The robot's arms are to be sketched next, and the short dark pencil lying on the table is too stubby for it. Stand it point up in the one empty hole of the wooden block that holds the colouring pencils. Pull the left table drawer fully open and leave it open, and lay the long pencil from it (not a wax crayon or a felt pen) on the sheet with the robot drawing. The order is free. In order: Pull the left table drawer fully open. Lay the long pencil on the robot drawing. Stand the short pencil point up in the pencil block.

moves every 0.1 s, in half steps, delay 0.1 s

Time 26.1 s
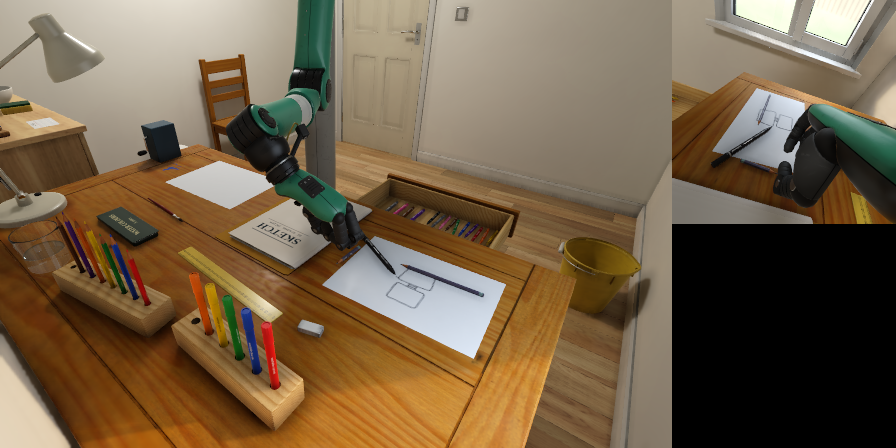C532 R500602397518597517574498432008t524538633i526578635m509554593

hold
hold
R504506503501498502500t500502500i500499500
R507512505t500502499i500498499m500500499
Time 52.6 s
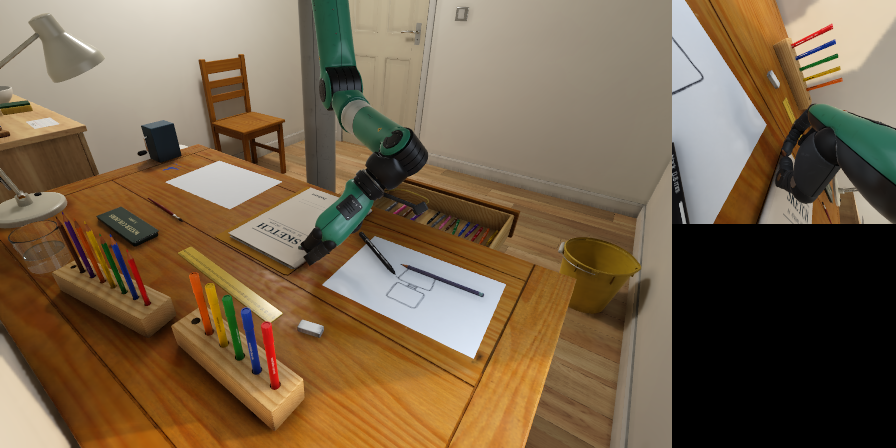C532 R491609397460587529441500419000t524546633i529569635m509555579

R514488488475500466500
R510492493475500466500
R504500498476500468500
R497508504478500471500
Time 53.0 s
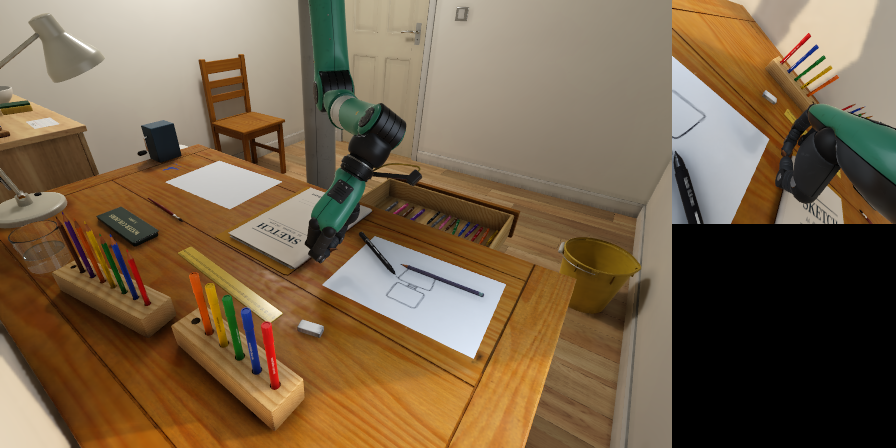C532 R495607394484598511441500419000t524546633i529569635m509555579

R487508509484500479500
R480502513492500489500
R479496516495500496500
R479492516
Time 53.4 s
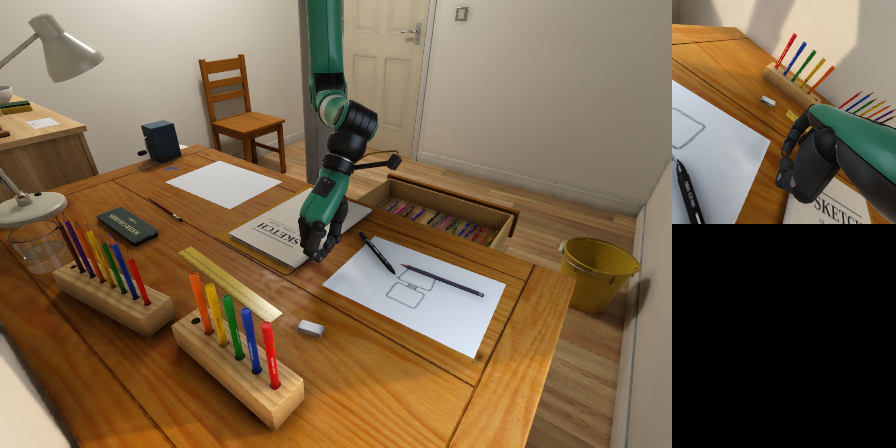C532 R492608395498600501441500419000t524546633i529569635m509555579

R479494516
R481496515502500499500
R481498515
R482498514
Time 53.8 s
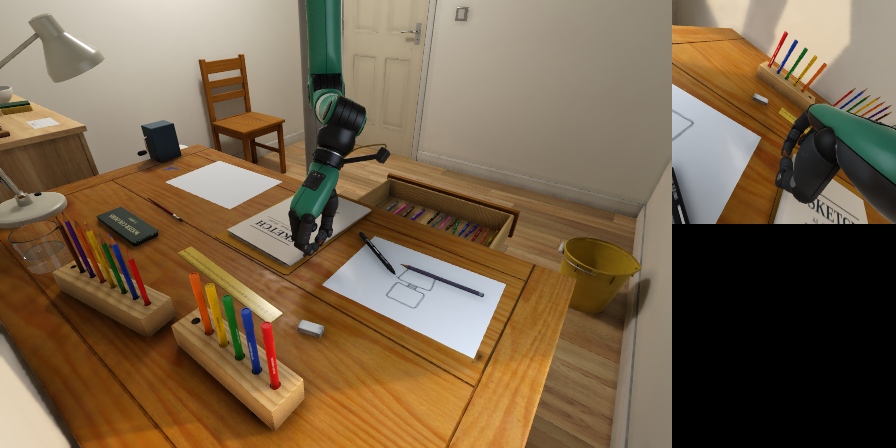C532 R489606398499600501441500419000t524546633i529569635m509555579

R488502511
R492504506
R495506503
hold
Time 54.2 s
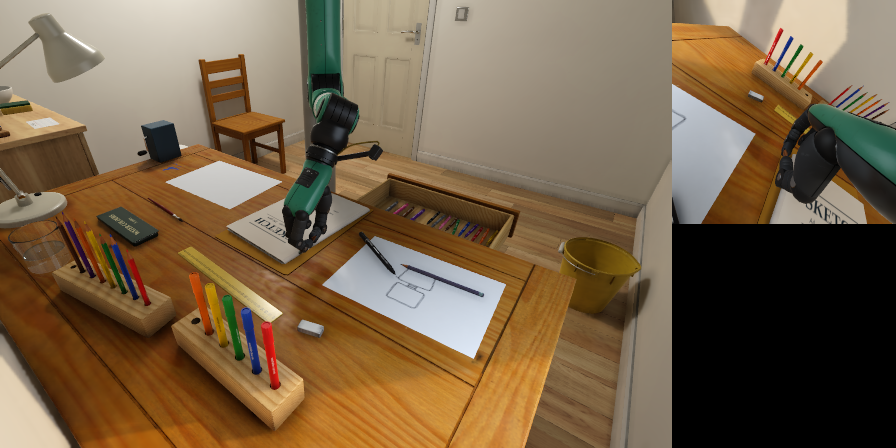C532 R486606400499600501441500419000t524547632i529569635m509555579

hold
R501504502
hold
Rt502509496i500491495
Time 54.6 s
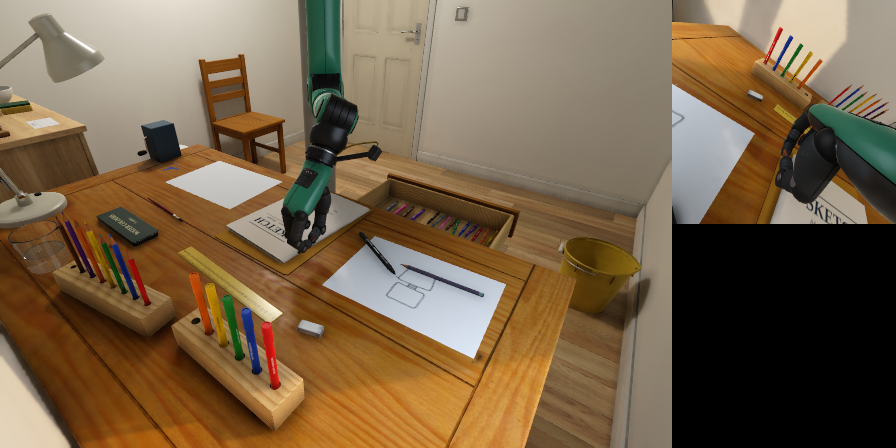C532 R486606400498600501441500419000t525547632i529569635m509555579

hold
hold
hold
R500496500
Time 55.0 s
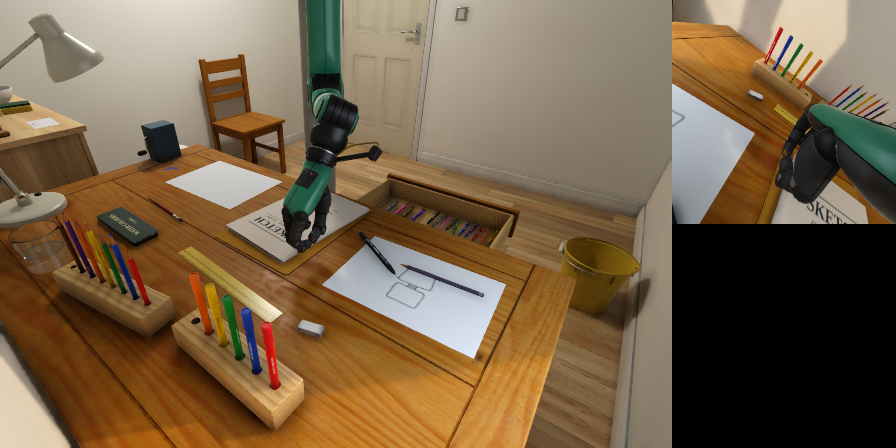C532 R486606400498600501441500419000t524546633i527569635m509555579

R503490501500498500500
R503484501502490504500t502507497i501493496
R497484504504480507500
R492490511504468512500
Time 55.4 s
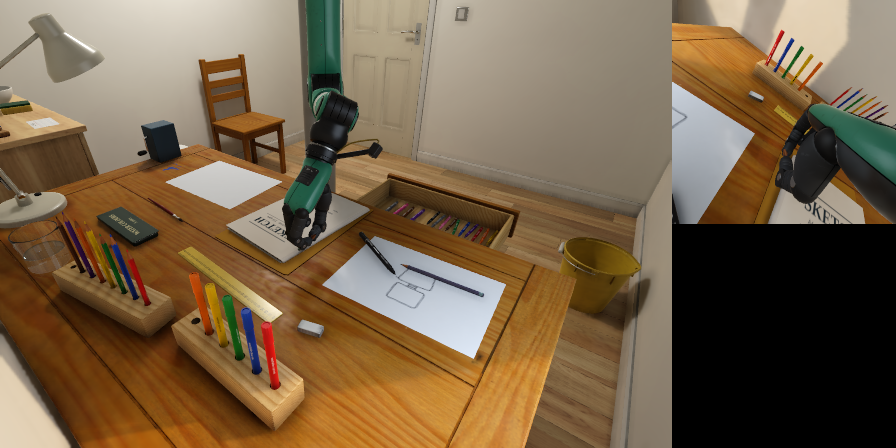C532 R486605401497600502444500417000t525546633i527569635m509555579

R489500517507456517500t502508497i502492496
R486506521508450519500t502509496i502491495
R486506521506448520500
R485506524504448520500
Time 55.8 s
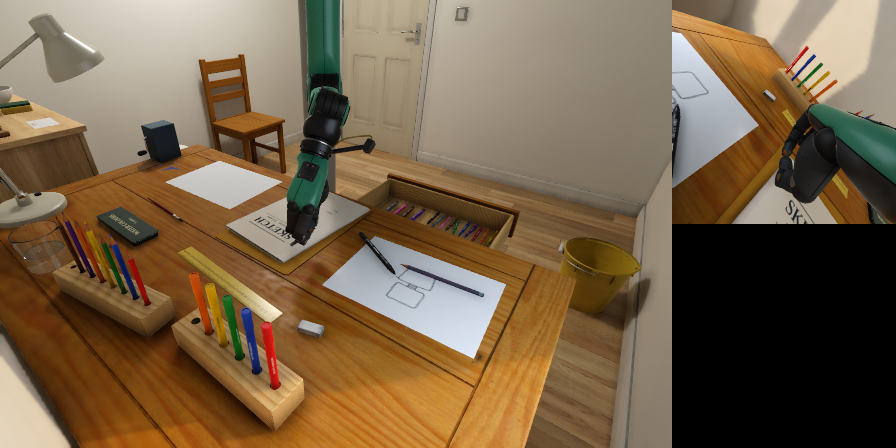C532 R483604404484599504472499404000t525546633i528569635m509555579

R484506522501448520500
R485508524499448519500
R487508523497448520500
R485508524495448521500
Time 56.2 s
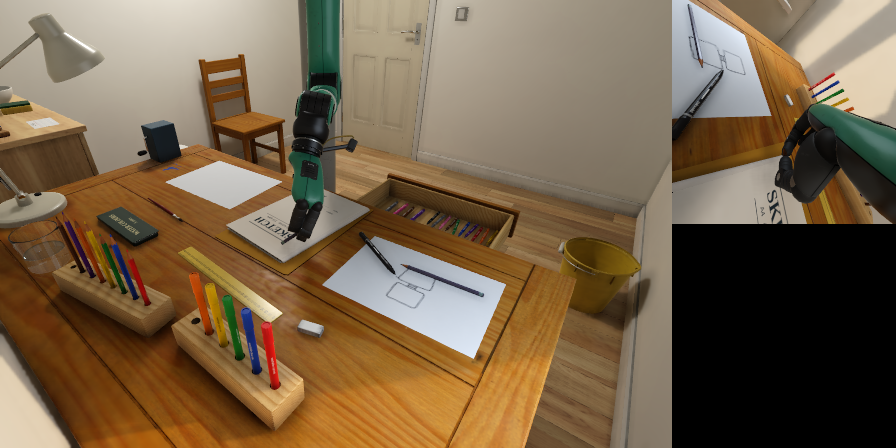C532 R479605410467594493518499402000t525546633i528569635m509555579

R485508524492448520500
R485508524492448518500
R484508525489448517500
R484508525487448518500
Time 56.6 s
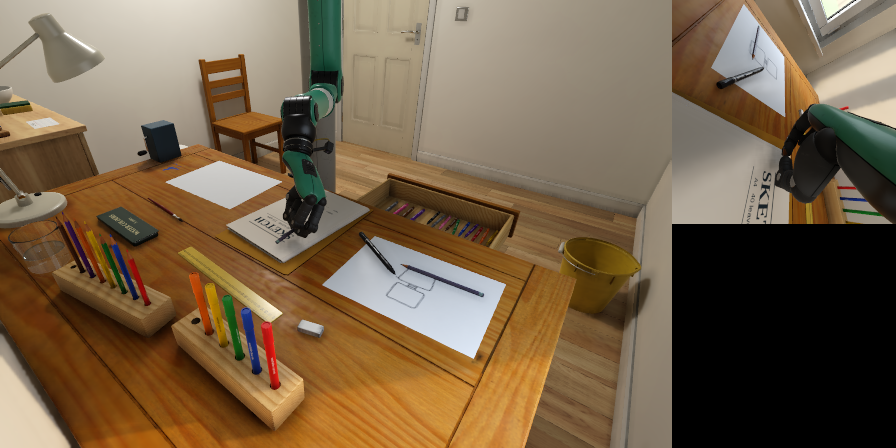C532 R476607413461589476551499414000t525546633i528569635m509555579

R485508526486448516500
R486508525487448514500
R485510524484448513500
R486510521485454510500
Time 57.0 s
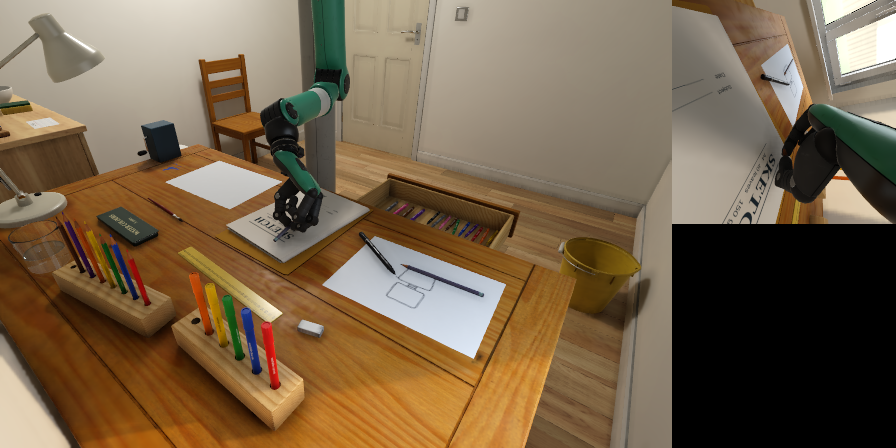C532 R473608418465580451581499441000t525546633i528569635m509555579

R489510517488462507500
R491514509491476505500
R496518505497488504500
R499516503
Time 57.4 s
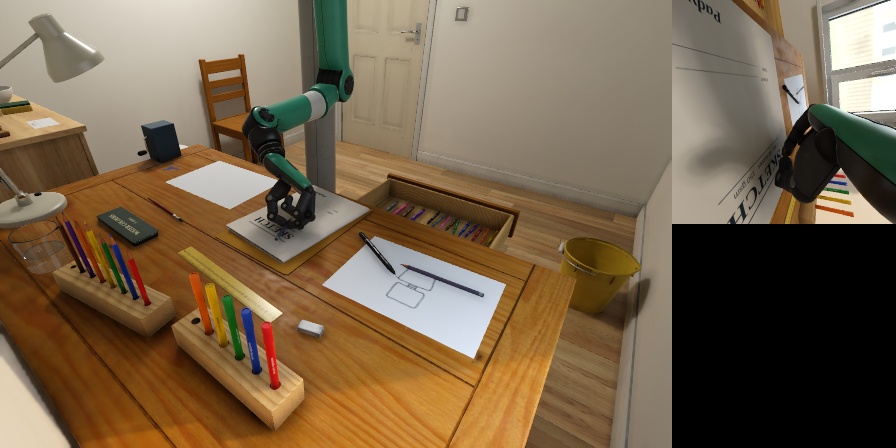C532 R470610421478572434595499467000t525546633i528569635m509555579

R500510500
R500504500
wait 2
R500502500500500500500t501504498i501495497
Rt501500500i500499500
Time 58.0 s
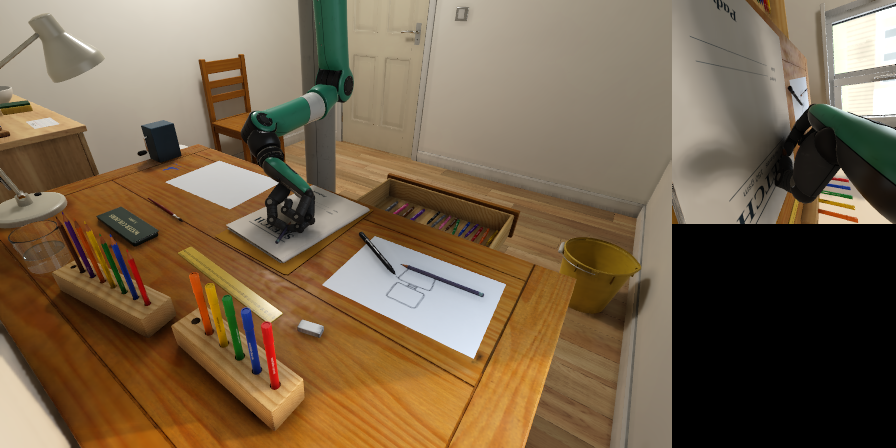C532 R470612421478572434595500468000t525546633i528569635m509555579

Rt500499500i500501500
Rt500498500i500502500
Rt500498500i500503500
Rt500498499i500504500
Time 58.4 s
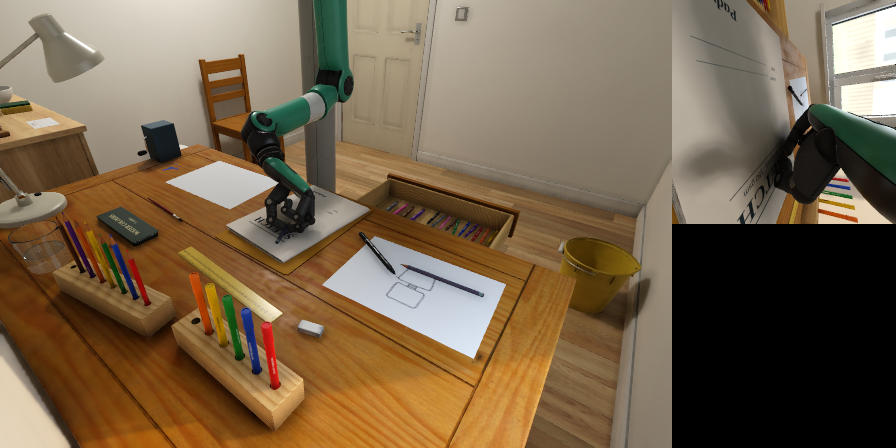C532 R470612422478572434595500468000t525544633i528570635m509555579

Rt500495500i499508501m500499505
Rt499496500i498508501m500498509
Ri498507501m500498509
Rm499500507
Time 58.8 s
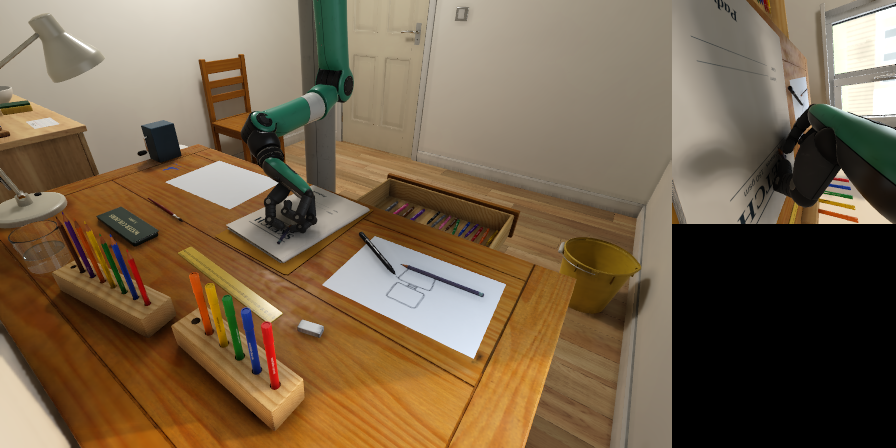C532 R470612422478572434595500468005t525540633i527576635m509554584

R500496500m499501505
R500490500i499501501
R499482498502502499500i500498500
R501474497504506498500i500497500
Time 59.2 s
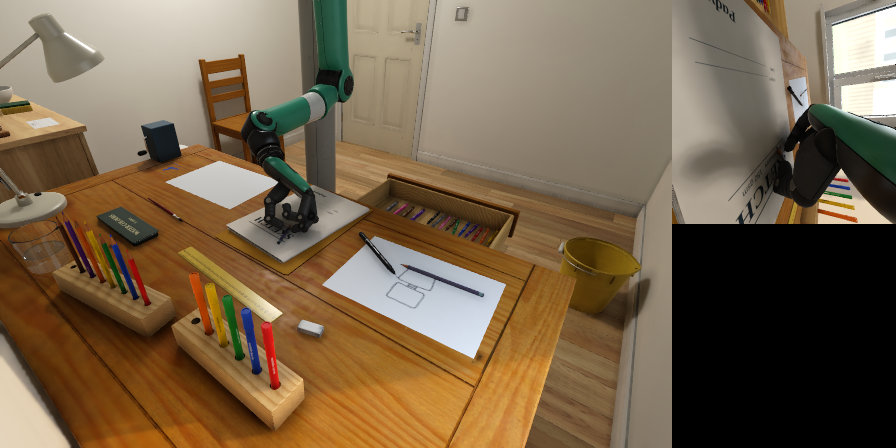C532 R470611422478572434595500468008t524539633i526580636m508554592

R502470499507516496500
R500474500511528494500
R499482498515536490500i500499500
R498488496518544488500
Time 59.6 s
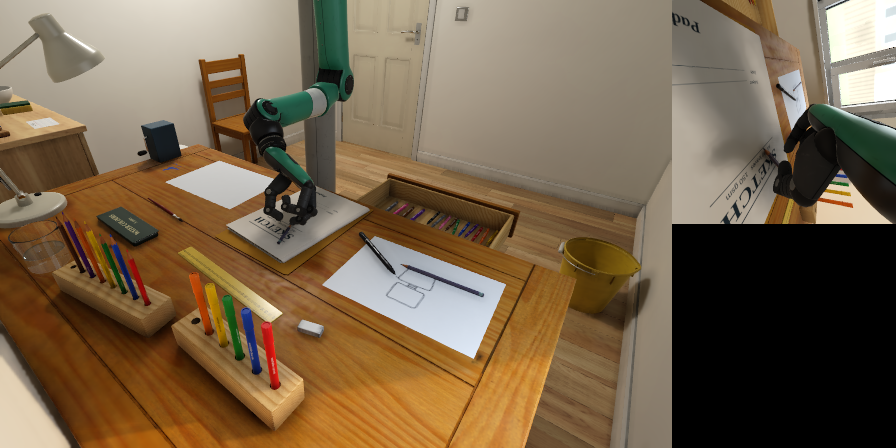C532 R470605422471577444588499453007t524539633i526578636m508554592

R498492496518550486500
R499496498517552484500
R500496500516552483500
R500494500513552482500
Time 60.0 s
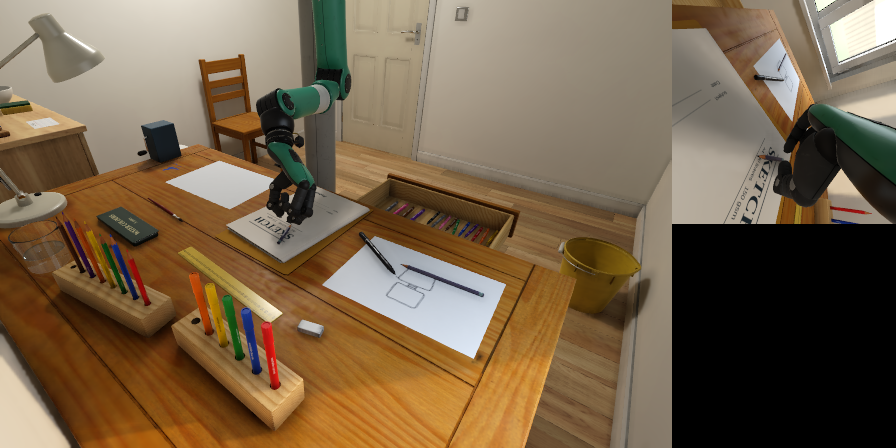C532 R469605422464586465568499427006t524539633i526577636m508554592

R497494499512552480500
R497496499509552479500
R498498501507552478500
R499498503504552478500
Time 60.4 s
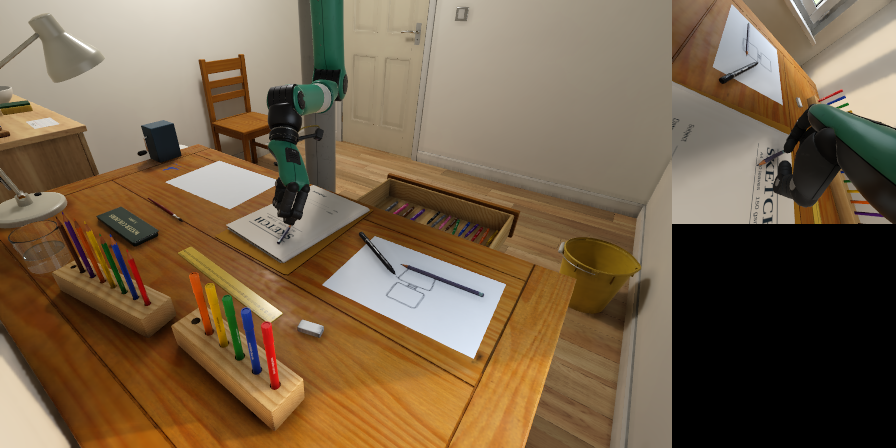C532 R469604423468594488534499406006t524539633i526577636m508554592

R499496503502554478500
R500494504501554481500
R500496504499552480500
R500496504495552482500
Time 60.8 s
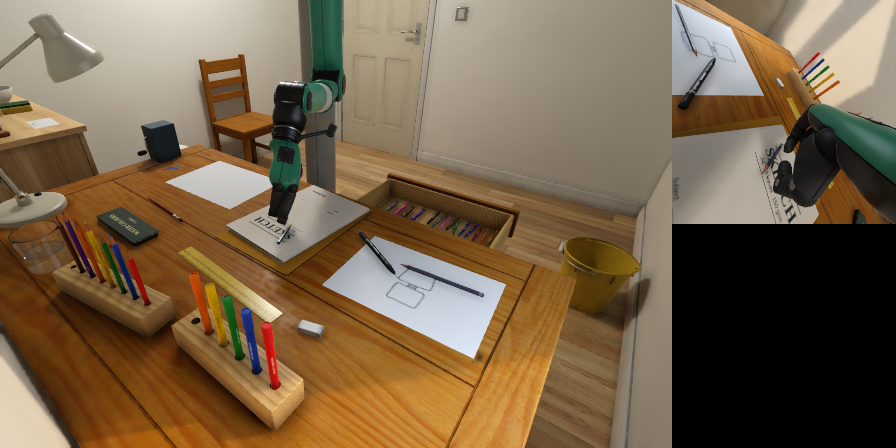C532 R469604424482598501493499400006t524539633i526577636m508554592

R501496506493554483500
R501496506493554483500
R499498507492554486500
R502498508491554487500
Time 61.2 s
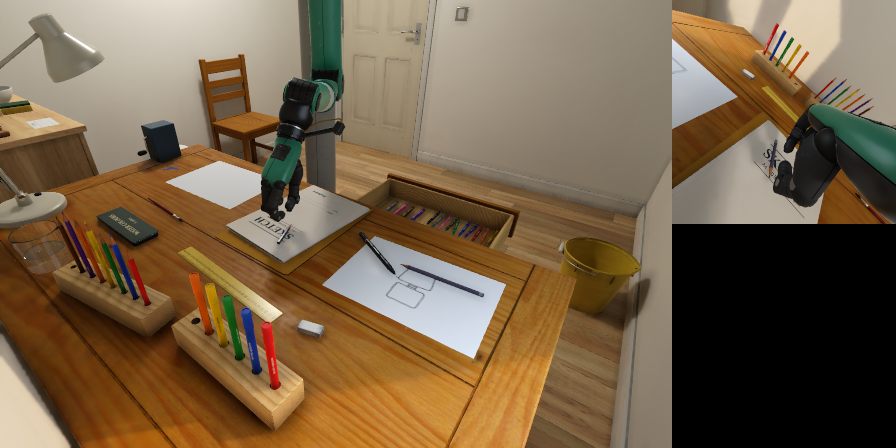C532 R470603426497600500453499412006t524539633i526577636m508554592

R504496507492554489500
R504496507491556491500
R503498510489556492500
R503498510489556492500
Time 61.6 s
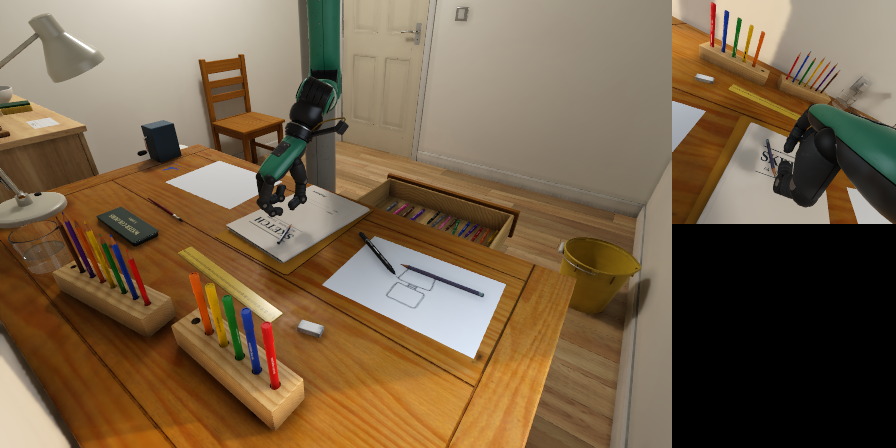C532 R471602427505600492420499440006t524539633i526577636m508554592

R505496509490556494500
R506496508492556498500
R506496508493554499500
R506496508493556499500
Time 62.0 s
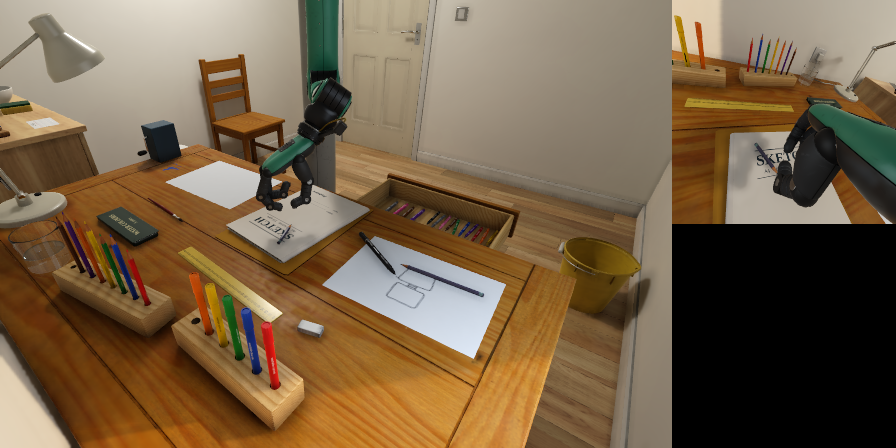C532 R472601429503598482402499479006t524539633i526577636m508554592

R506498508495552498500
R506498506497546499500
R505498504499536498500
R503498501500524500500
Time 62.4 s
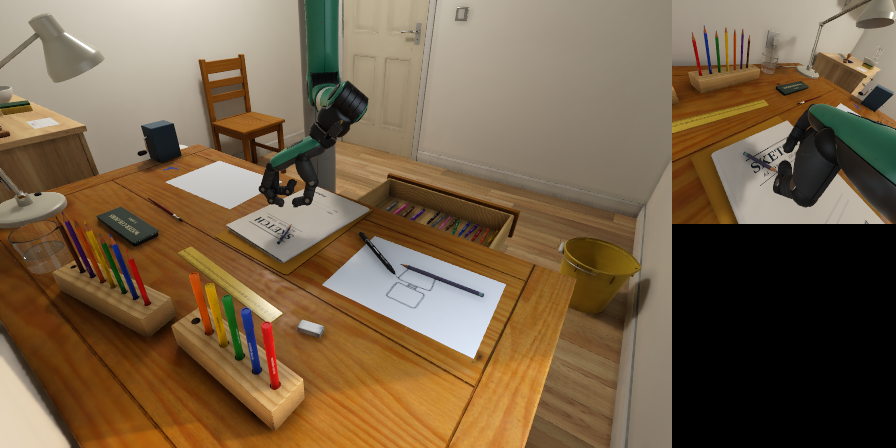C532 R473600431494597476403500522006t524539633i526577636m508554592

R501498502500514500500
hold
R500500500
R499500498502500499500
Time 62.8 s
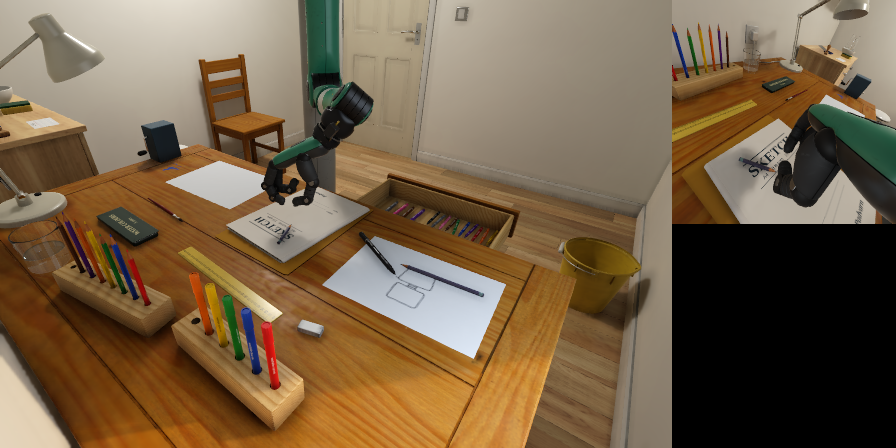C532 R473600431492597476405500531006t524539633i526577636m508554592

R500500500
hold
hold
R499506494500498500500
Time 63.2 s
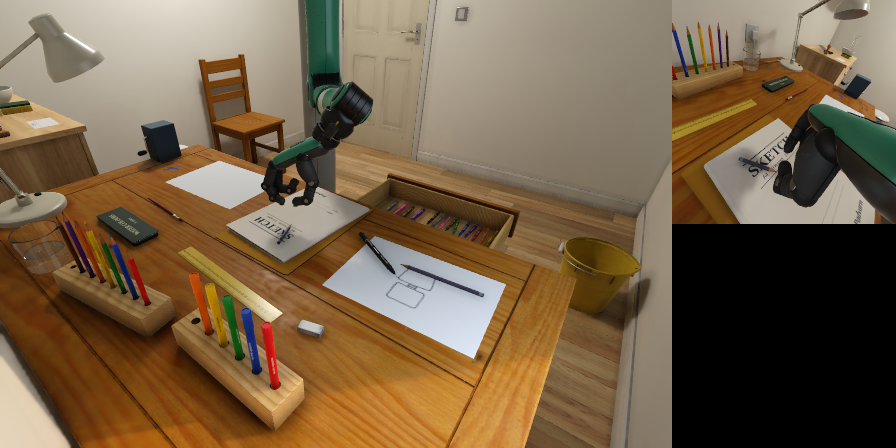C532 R473600431493597477405500531006t524539633i526577636m508554592

R497514486
R494522480500496500500
R495528478500494500500
R496536480500494500500
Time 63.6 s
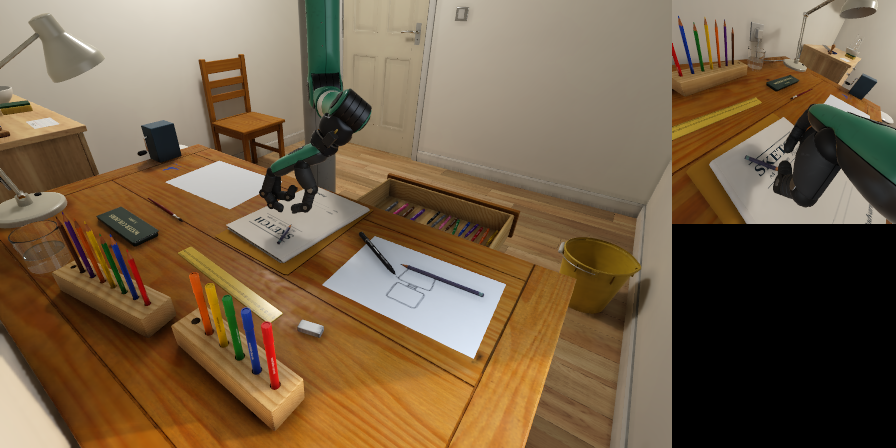C532 R472605427493597477404500528006t524539633i526577636m508554592

R495538482
R497532490498498501500
R499526498
R500518500
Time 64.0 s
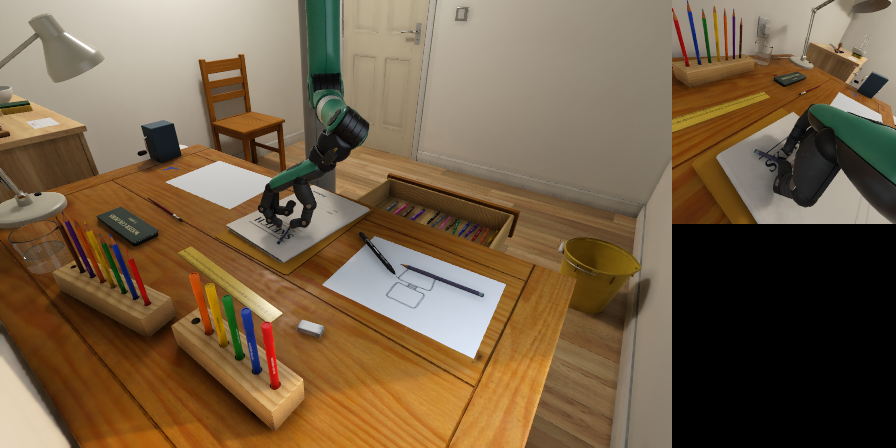C532 R471612425493597477404500526006t524539633i526577636m508554592

R500510500
R500504500
hold
hold
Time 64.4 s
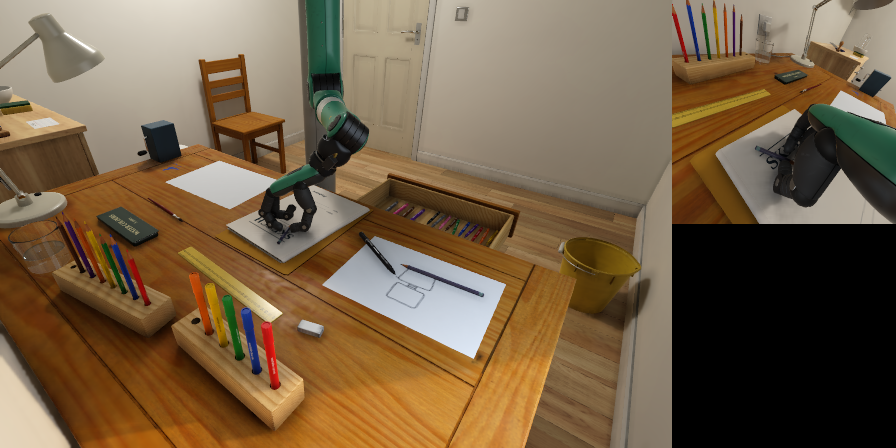C532 R471614425493597476404500526006t524539633i526577636m508554592

hold
R500500500
hold
R500502500
hold
R500502500
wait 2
Rt500504501i501495500
hold
Rt500504500i501495500
Rt499503500i500495500
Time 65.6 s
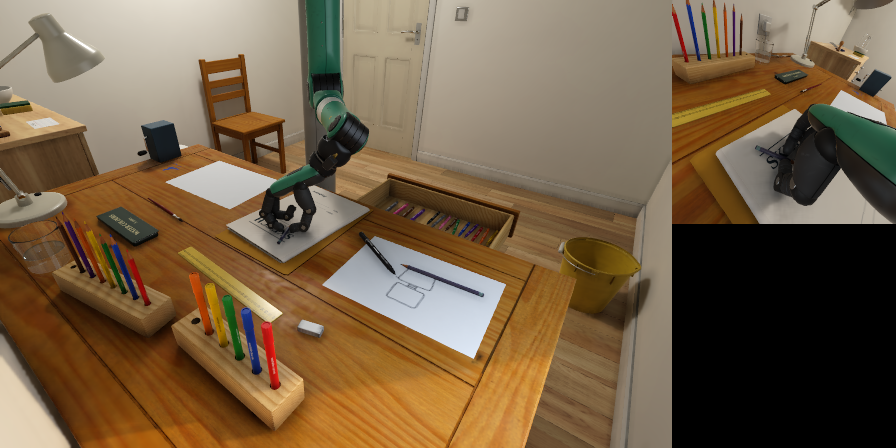C532 R471614425493597476404500526001t525543633i527573636m508554592

Ri500495500
Rt500503500i501495500
Rt500503501i500496500
Rt500500501i500499500
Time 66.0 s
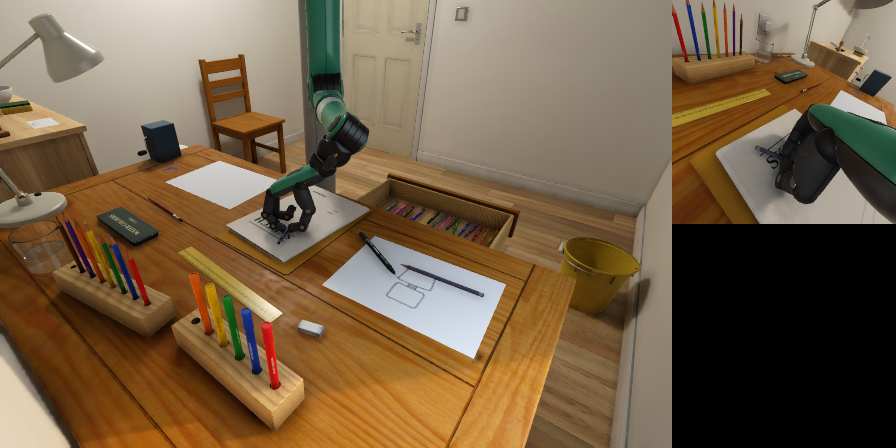C532 R471614425493597476404500526000t524546633i528567636m508554592

Rt501502499i501496498m500500499
Ri501496497m500500497
Rt500503499
Rt500504498i500496498m501500497
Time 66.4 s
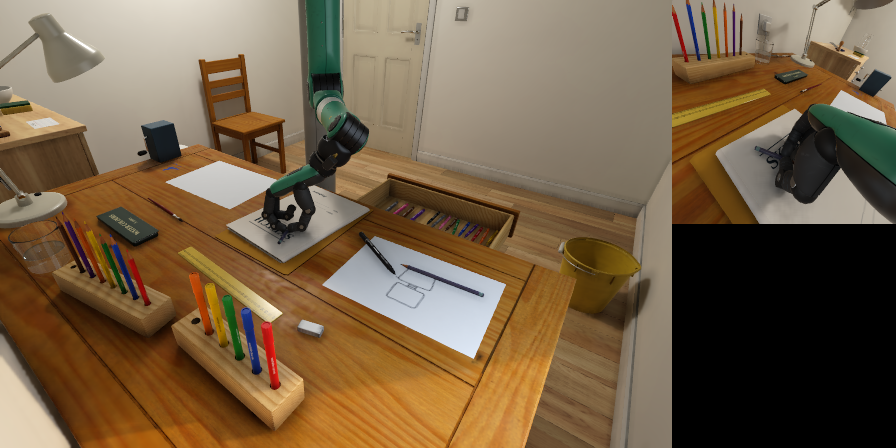C532 R471614425493597476404500526000t524546633i528566636m508554591

Rm501500497
Rt500505498i501495498m500500497
hold
R500498500t500506498i501494497m500500497
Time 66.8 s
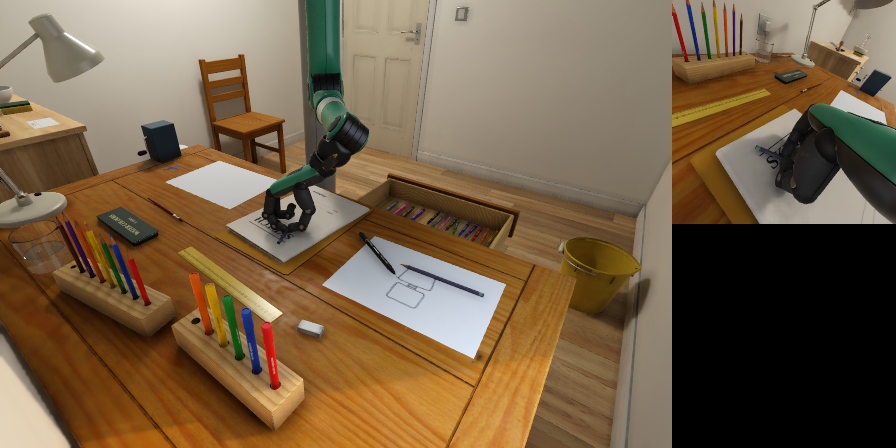C532 R471614425493597476404500526000t524546633i528566635m509554587

R498492501500498500500i501493496
R490488503500492500500t501508497m500501497
R479484507501486497500t501506497i501494497m500500497
R466486513501474497500t501505497i501495497m500500496
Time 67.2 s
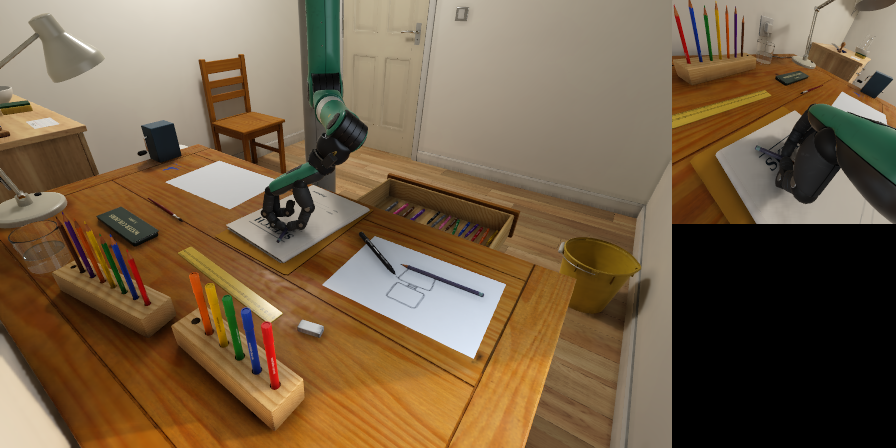C532 R470613425494597476403500524000t524546633i528566636m509555584

R455490517501462497500m500500497
R448496521501454497500i501494497m500501498
R446498522501450497500t501507497i502493496
R446498522501450497500t501508497i502492496m500501499
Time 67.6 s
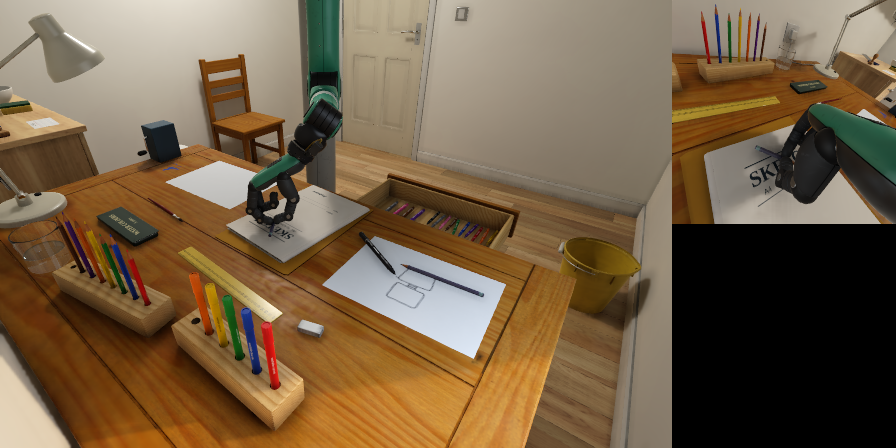C532 R461611428503597478400503497000t524546633i528566636m509555580

R446500522501450497500t501509496i502491495
R446500522501448497500t501510495i501490494
R445498520499448498500t501511494i501489493
R444500519499452498500i501489494
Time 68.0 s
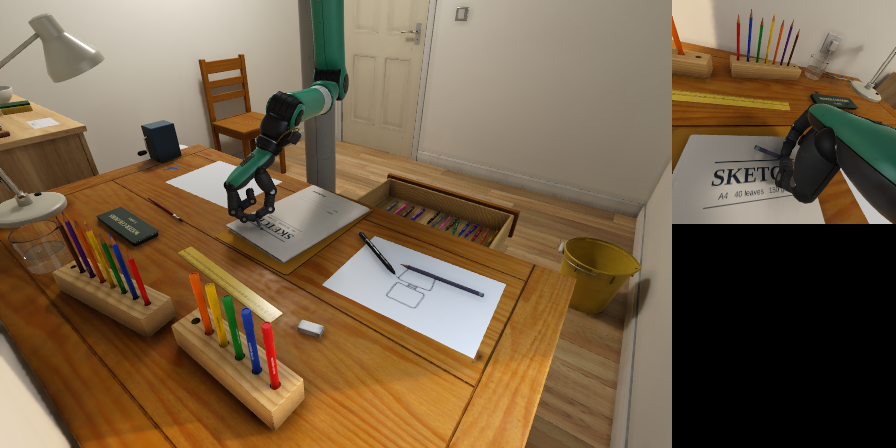C532 R449611434516597484412507454000t524546633i528566636m509556579

R447504519501456497500
R457508516499464498500
R468512513500476500500
R481514508501488502500
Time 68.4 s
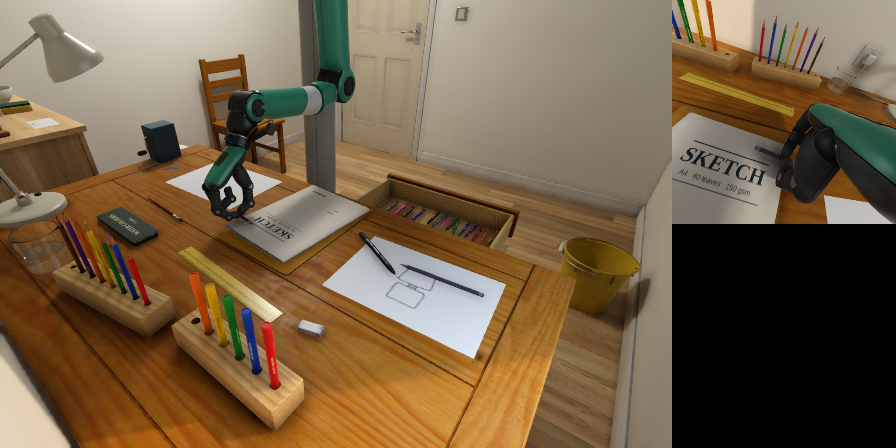C532 R438612438522597490430508429000t524546633i528566636m509556579

R490510503
Rt502509495i502491494
R500502500t501506497i501494496m500500499
Rt501505498i501495497
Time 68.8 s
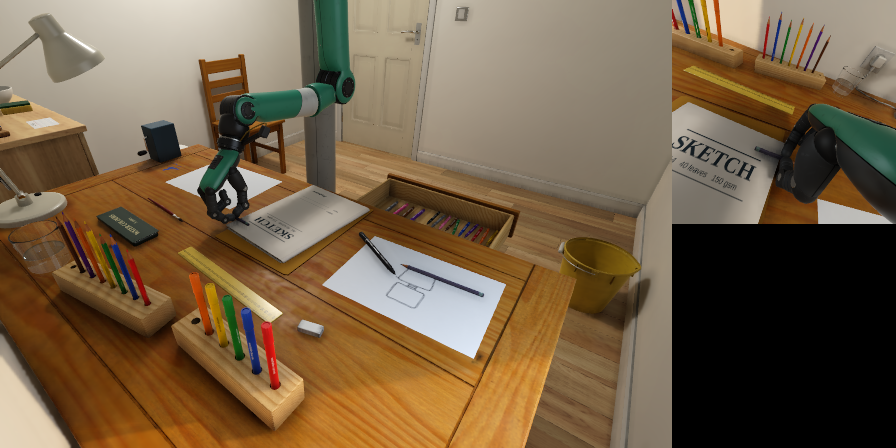C532 R436614439522597491432508427000t524546633i528566636m509556579

hold
hold
Rt501503499i501497499
Rt500500499i500499500
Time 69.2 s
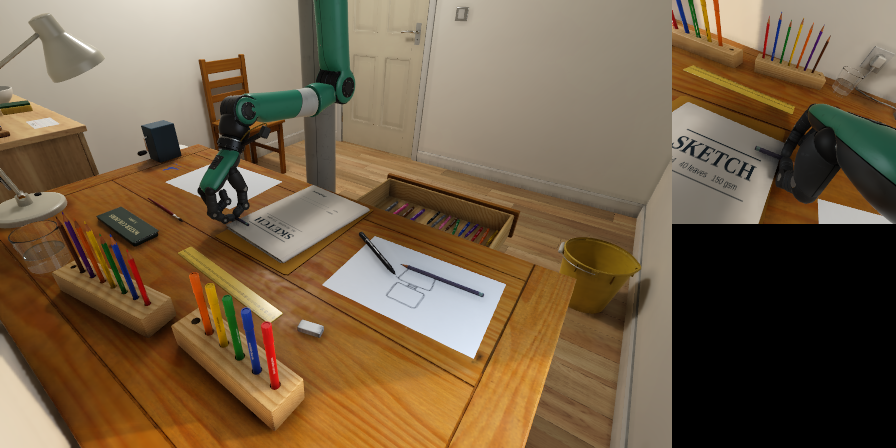C532 R436614439522597491432508427000t524546633i528566636m509556578

Rt500499500i500501500
Rt500498500i500502500
Rt500498500i500503500
Rt500497500i499504500m500500501
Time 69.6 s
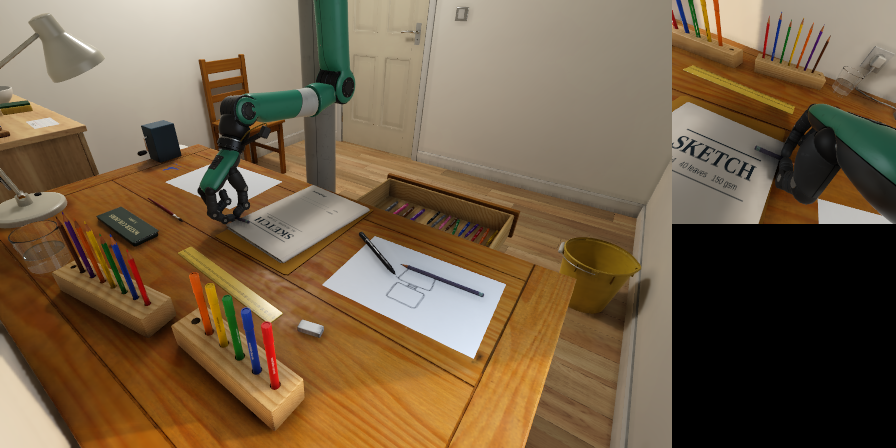C532 R436614439522597491432508427000t524545633i528567636m509556578

Rt500494500i498509499m500499506
Rt500496500i499507499m500497509
Rt500498500m500498509
Rm500500507
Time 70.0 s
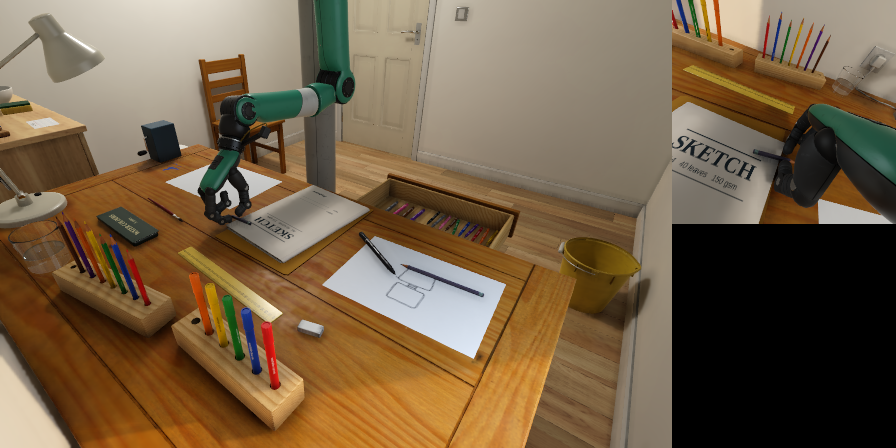C532 R436614439522597491432508427005t524540633i526576635m509554586

R500500500495500496500m500501505
R498500501491500491500m500501504
R499502503483500484500
R499506503475500479500
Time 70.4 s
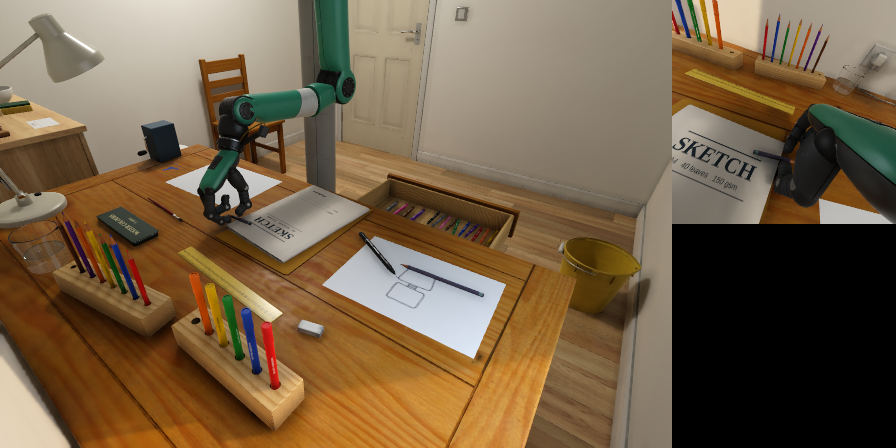C532 R436614439526595486433508426006t524539633i526576635m509554592

R497508504472502477500
R496506502471502475500
R498506501468502474500
R500506500468502474500
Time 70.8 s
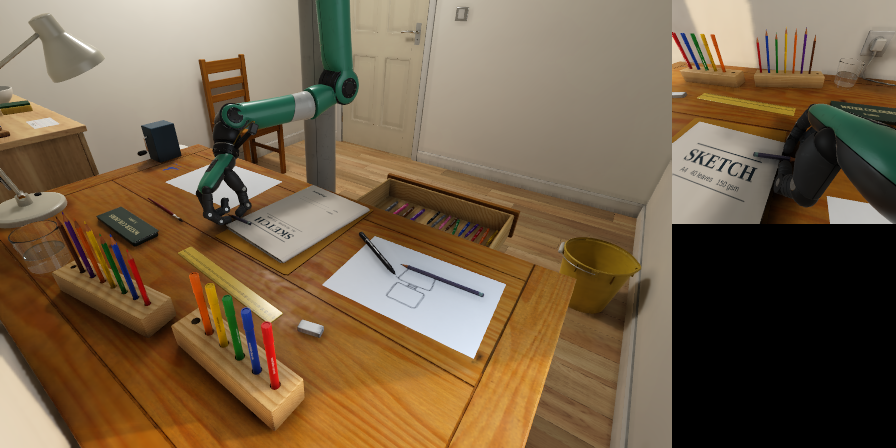C532 R437615439541586468433504426006t524539633i526576635m509555593

R501506502474502477500
R498504501480502484500
R500502500487502489500
hold
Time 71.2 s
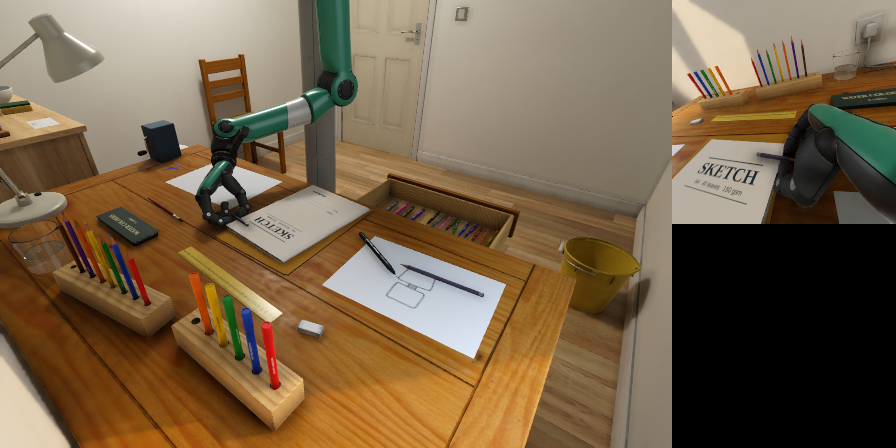C532 R437616438553569451433500426006t524539633i526576635m509555593

hold
R500500500500500500500
hold
hold
